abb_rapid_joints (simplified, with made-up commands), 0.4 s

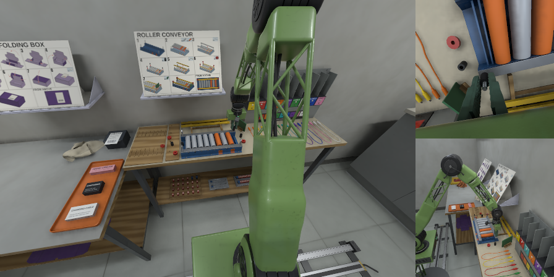R joints 9 30 116 0 33 -9, 732 -101 56, 1 0 -100, 0 100 0, 16. Torso joints 553. Base. Camera 24 182 627, 74 -11 -66, -15 -99 0
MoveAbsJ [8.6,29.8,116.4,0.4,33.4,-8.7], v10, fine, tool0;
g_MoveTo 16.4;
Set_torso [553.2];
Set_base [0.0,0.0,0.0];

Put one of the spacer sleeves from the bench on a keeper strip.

MoveAbsJ [8.6,30.4,116.8,0.4,32.3,-8.7], v30, fine, tool0;
g_MoveTo 9.1;
Set_base [0.0,0.1,0.0];
